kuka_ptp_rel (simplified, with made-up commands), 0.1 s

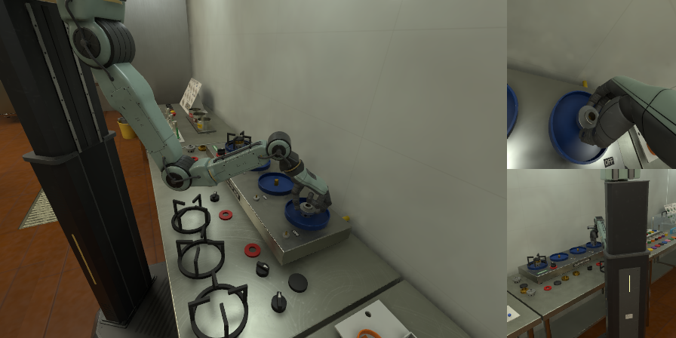R joints -2 19 100 2 -82 -3, 685 46 113, 0 0 -100, 100 8 0, 47, tips 20 22 149, 31 88 150, 8 88 150, -14 51 68. Torso joints 720. Base. Camera 579 -609 603, -12 87 -48, 99 16 4

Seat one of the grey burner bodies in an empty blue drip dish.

PTP_REL {A1 -0.01, A2 -0.03, A3 0.18, A4 -0.01, A5 -0.13, A6 0.01}
GRIP(33.9)
SET_thumb({thumb_x -1.3, thumb_y -30.2, thumb_z 7.3})
SET_index({index_x 2.2, index_y 14.9, index_z 3.1})
SET_middle({middle_x 0.2, middle_y 13.5, middle_z 4.2})
